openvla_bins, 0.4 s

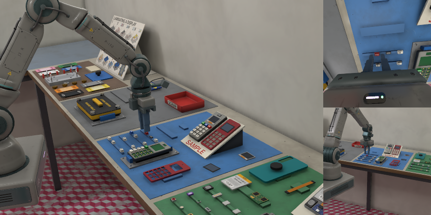R -59 69 1482, 7 93 36, 45 29 -84, 21. Base. Camera 631, -7 -93 -36

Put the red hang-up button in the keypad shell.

129 135 131 128 128 128 49 128 128 128
